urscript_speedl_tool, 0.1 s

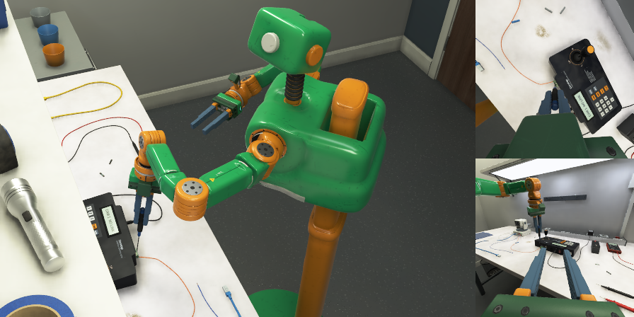R -56 1166 1396, -63 10 -77, -76 9 64, 35. L -192 1208 1079, -15 97 -20, -99 -13 8, 12. Camera 1353, 3 68 74, 100 -4 0

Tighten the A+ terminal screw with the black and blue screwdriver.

speedl(in_tool([0.000, 0.000, 0.000, 0.00, 0.00, 0.00]), a=5) # right
rq_move(144) # right
speedl(in_tool([0.002, 0.003, -0.004, 0.04, 0.02, 0.35]), a=5) # left
rq_move(255) # left
